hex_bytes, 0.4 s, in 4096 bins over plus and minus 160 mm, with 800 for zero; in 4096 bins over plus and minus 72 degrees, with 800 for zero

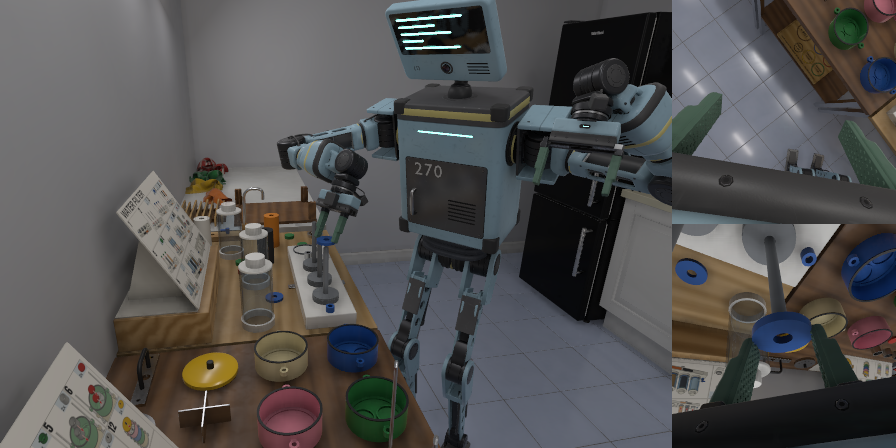R -19 424 1093, -31 86 -40, 78 0 -62, 49. L 455 199 810, -28 90 -34, -79 -1 62, 110. Base. Camera 654, 0 33 94, 100 -1 0

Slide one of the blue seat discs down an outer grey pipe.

84F80688380A7FC7F89CD800800800800800800000800800800
